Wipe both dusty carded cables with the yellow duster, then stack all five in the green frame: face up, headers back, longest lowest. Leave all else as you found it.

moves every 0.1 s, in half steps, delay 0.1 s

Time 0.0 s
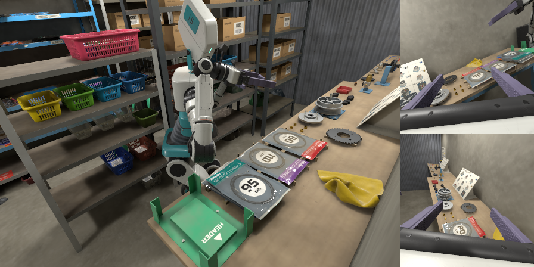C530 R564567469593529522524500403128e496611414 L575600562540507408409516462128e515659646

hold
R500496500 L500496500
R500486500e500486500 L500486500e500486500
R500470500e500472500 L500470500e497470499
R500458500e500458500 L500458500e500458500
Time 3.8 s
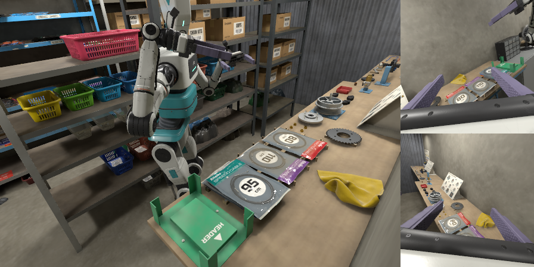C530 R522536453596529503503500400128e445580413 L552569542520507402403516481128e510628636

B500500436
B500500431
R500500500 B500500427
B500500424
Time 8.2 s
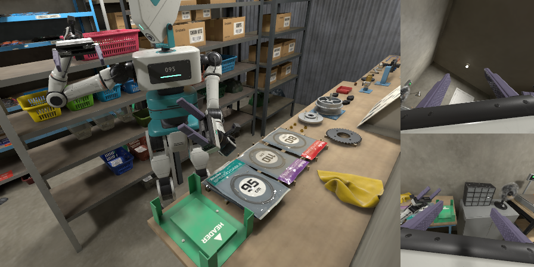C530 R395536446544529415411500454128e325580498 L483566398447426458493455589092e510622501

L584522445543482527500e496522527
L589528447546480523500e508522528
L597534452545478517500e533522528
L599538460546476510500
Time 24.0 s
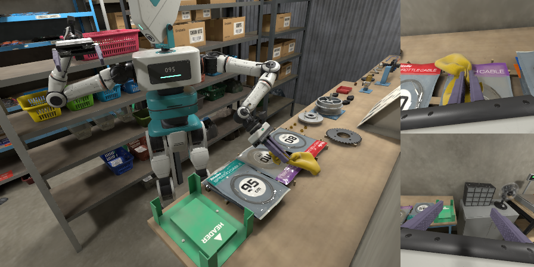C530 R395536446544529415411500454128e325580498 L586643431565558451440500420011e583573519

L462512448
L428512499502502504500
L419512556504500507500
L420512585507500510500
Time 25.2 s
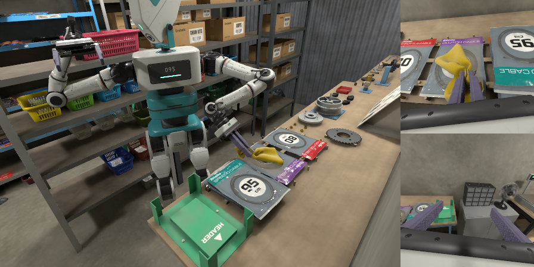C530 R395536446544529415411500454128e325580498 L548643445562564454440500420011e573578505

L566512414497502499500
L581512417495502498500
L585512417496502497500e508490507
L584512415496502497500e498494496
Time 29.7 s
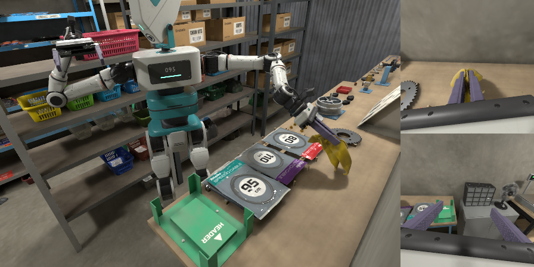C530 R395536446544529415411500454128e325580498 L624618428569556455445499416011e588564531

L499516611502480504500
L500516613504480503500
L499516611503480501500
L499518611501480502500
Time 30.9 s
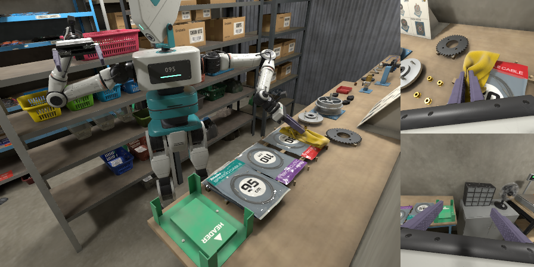C530 R395536446544529415411500454128e325580498 L620641485576561477471500404011e590567565

L497510506502498504500
hold
hold
L495508507
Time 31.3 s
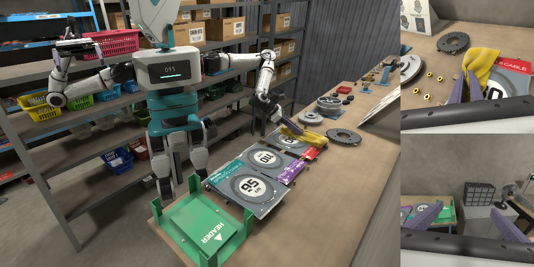C530 R395536446544529415411500454128e325580498 L619643487576561477471499404011e590567565

L476510531502500504500
L453512556504500507500
L435514575505500509500
L426516575505498509500
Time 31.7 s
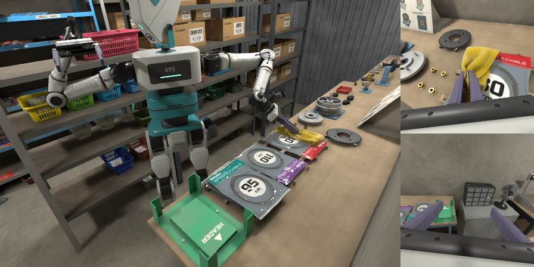C530 R395536446544529415411500454128e325580498 L614643492575562477471499404011e590567569

L418516529
L418516473505498506500
L439516430505500504500e518516378
L463514411e505510380
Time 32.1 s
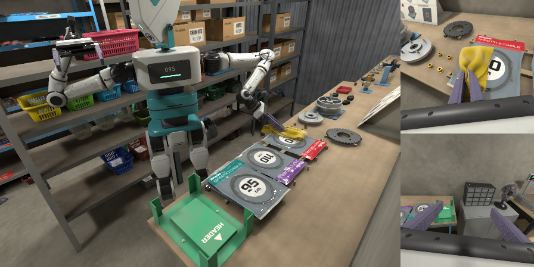C530 R395536446544529415411500454128e325580498 L598643497574564478472499404011e590568565

L479504403504502503500
L482492401501502502500
L470484403500510500500
L456478412499518498500
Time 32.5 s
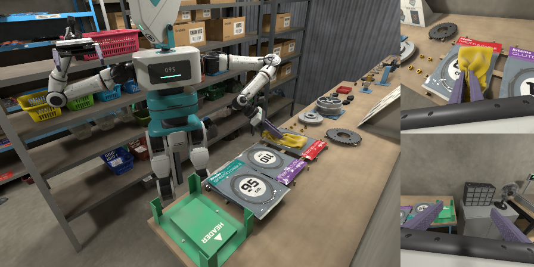C530 R395536446544529415411500454128e325580498 L592643478574564478471500404011e590570542

L449484425497526499500
L450494434497534499500
L449500437497538499500
L443506435500536500500
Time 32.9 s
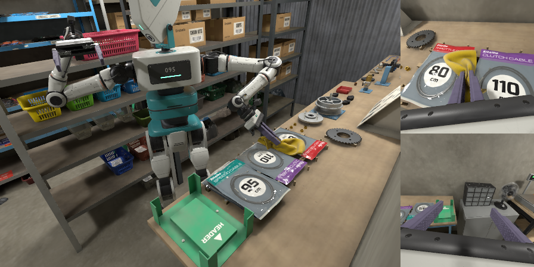C530 R395536446544529415411500454128e325580498 L582640461569563465454500411011e588570531

L439516426500524500500e475506439
L436524421e458514411
L430524422e448516405
L424518429
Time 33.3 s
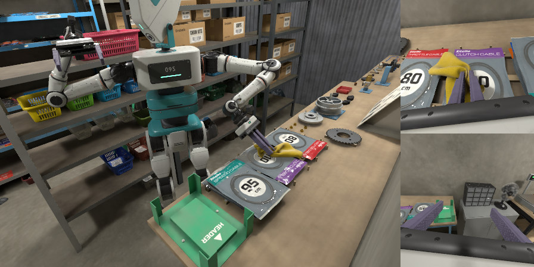C530 R395536446544529415411500454128e325580498 L570643445563562453440500420011e582571518

L420514467502502504500
L417514514504504507500
L422514554505504509500
L438514580506502508500
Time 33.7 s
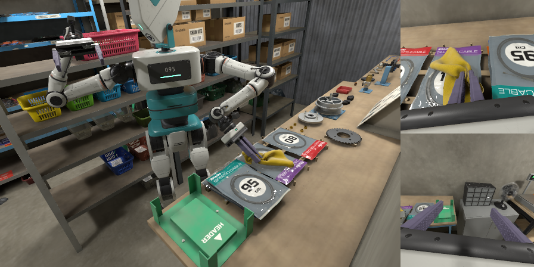C530 R395536446544529415411500454128e325580498 L553643437563562453440500420011e572575503

L494514589
L551514580
L582514545
L587514507503498501500e541480562
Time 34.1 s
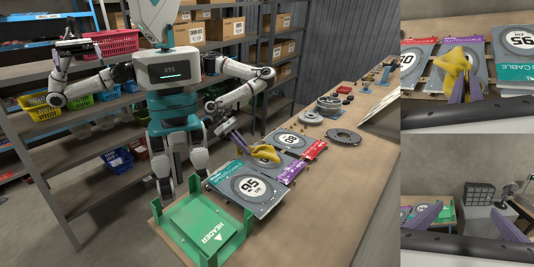C530 R394536446544529415411500454128e325580498 L550643452560564452439499421011e576576508

L575514479502498499500e525482539
L556514469502500499500
L534514478502500499500
hold
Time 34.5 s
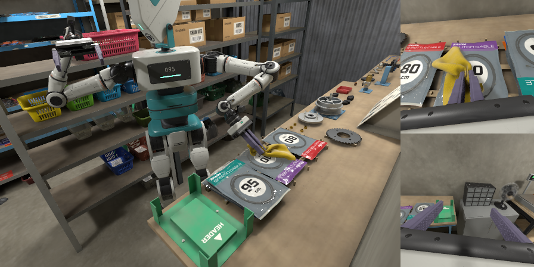C530 R395536446544529415411500454128e325580498 L564643449562563453440500420011e582572517

hold
hold
L514482493
L525448483
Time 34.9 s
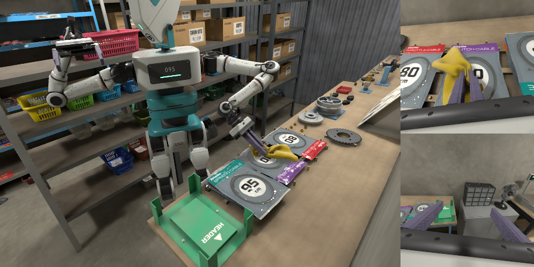C530 R395536446544529415411500454128e325580498 L565643448562563453440500420011e582572517

L536420470
L540414464
L555426453499502498500
L566446445496504497500
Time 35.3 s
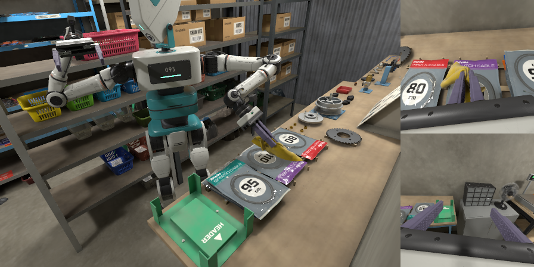C530 R395536446544529415411500454128e325580498 L573627441562564453440500420011e584565521

L577470440495504496500e503484510
L581484435495504496500
L583494434495504496500
L584498436495504496500
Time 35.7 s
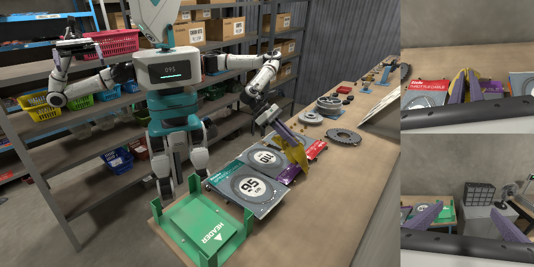C530 R395536446544529415411500454128e325580498 L590621428562561451439500421011e585561523

L581500435495504496500
L581498435495506496500
L581498435495506496500
L581502435495504496500
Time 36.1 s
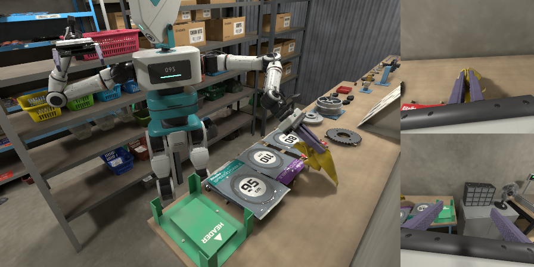C530 R395536446544529415411500454128e325580498 L609620414563558449437500422011e584563520

L576512438495504496500
L568526444495504496500
L551544460
L532558474e473528462
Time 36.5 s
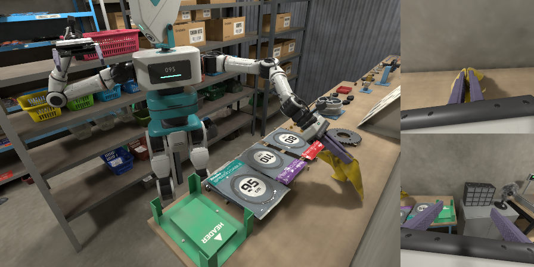C530 R395536446544529415411500454128e325580498 L625624401564555446436499423011e579566511

L515568485499502498500
L504572491
L501570497
L501558497
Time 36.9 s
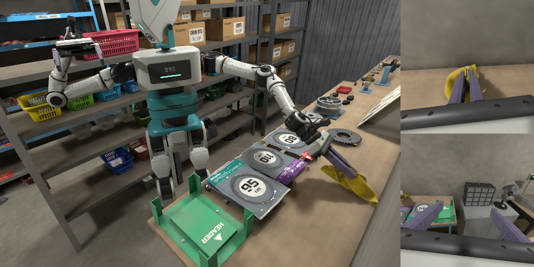C530 R395536446544529415411500454128e325580498 L629638398564555446435500424011e574574505

L501532497
L499510498
hold
hold
hold
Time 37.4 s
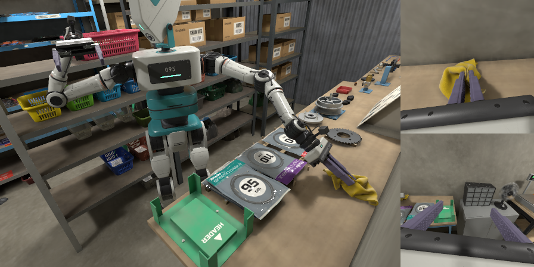C530 R395536446544529415411500454128e325580498 L629644398564554445435500424011e571578502

hold
L500500500500500500540
L500500500500500500540
L498500501500502500540
L498500501500502500535
hold
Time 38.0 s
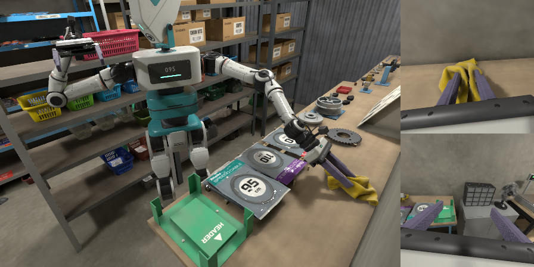C530 R395536446544529415411500454128e325580498 L629644398563555445435500424050e571578503

hold
hold
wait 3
L491466509
L478432518500500500540
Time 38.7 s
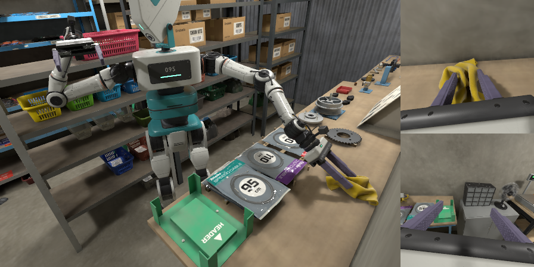C530 R395536446544529415411500454128e325580498 L629644398563555445435500424054e571578503

L463412524501500502540
L449414522505502504540
L424438515511506508540
Re500498500 L402468506518508513540e499460498
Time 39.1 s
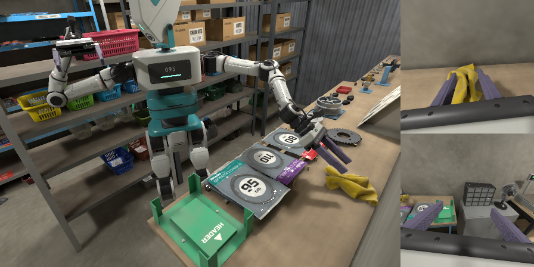C530 R395536446544529415411500454128e325580498 L621627403562556445434500424066e579568511

L386492498520510517540e486470478
L382504494522510520500e479478473
L382510494524510519500
L380510495524510519500
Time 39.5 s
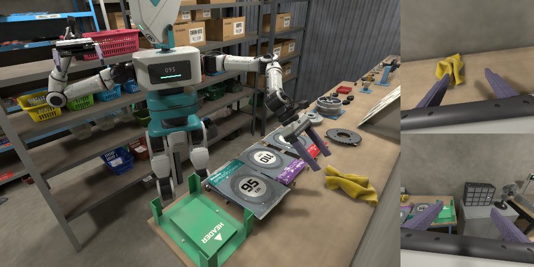C530 R395536446544529415411500454128e325580498 L598624403552570450429501429095e577561509

L381510497522510520500
L384510498522510520500
L385510497524510519500
L383510496521510518500e450492452
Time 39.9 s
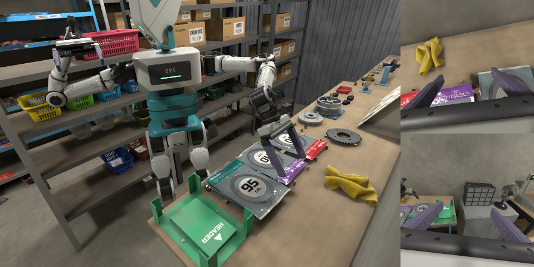C530 R395536446544529415411500454128e325579498 L573626402537584460424502435128e570560500

L383508496521510518500
L386508498521510518500
L398520499520510517500
L416530499516508514500
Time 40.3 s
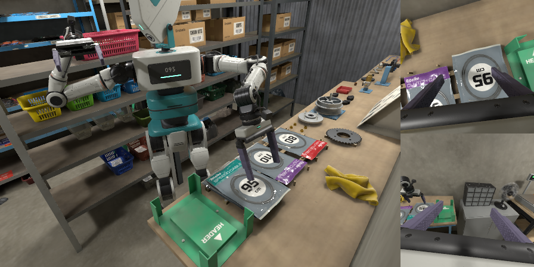C530 R395536446544529415411500454128e325580498 L547628401522593472419501441128e558559490

L450544499509504509500
L484552499502502504500
L500546500
L500532500
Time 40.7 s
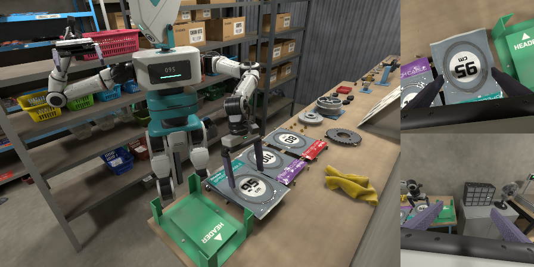C530 R395536446544529415411500454128e325580498 L535637401515597479417500445128e551565485

L499514498
L499504498
hold
hold
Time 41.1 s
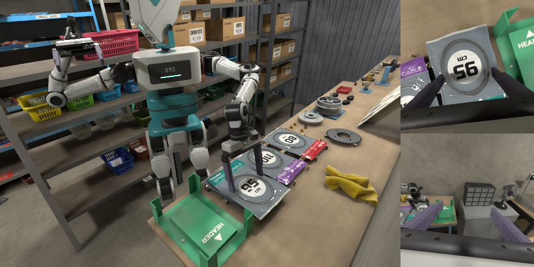C530 R395536446544529415411500454128e325580498 L535640400515597478417500445128e551567485

L500504500
L500508500
L500512500
L500516500
L500502500
hold
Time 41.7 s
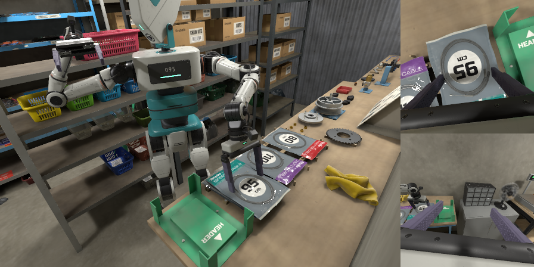C530 R395536446544529415411500454128e325580498 L535640400515596478417500445128e551567485

hold
hold
hold
hold
L493504526508500507500
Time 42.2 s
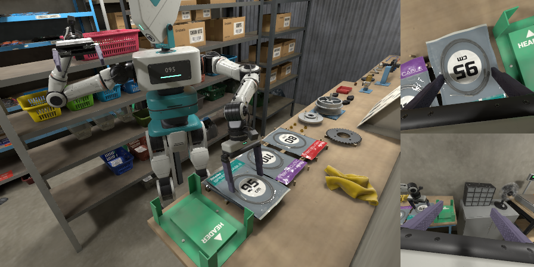C530 R395536446544529415411500454128e325580498 L535640400515597478417500445128e551567485

L487506552517500511500
L485506562521500514500
L485508562522500516500
L484508560521500514500
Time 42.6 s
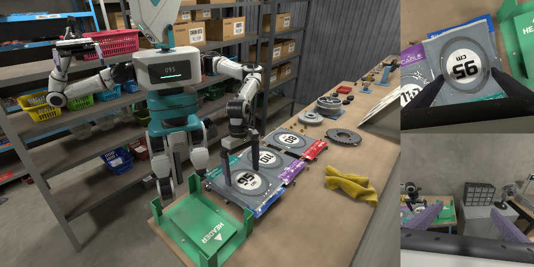C530 R395536446544529415411500454128e325580498 L532641411507599490417500445128e554567487

L486508555518494513500
L491506534510468511500e513502507
L498506513505440504500e504498503
L499506503501416502500e504500503
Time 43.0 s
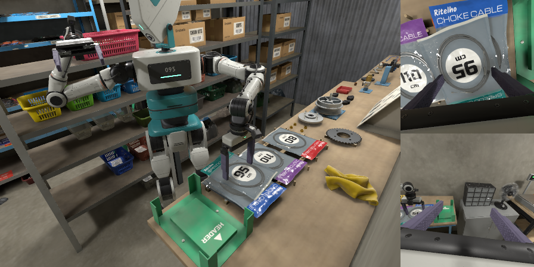C530 R395536446544529415411500454128e325580498 L530641420500600500427500432128e557568489

L500506500501398502500
L500506500501392502500
L500506500501390502500e501502502
L500506500500390500500
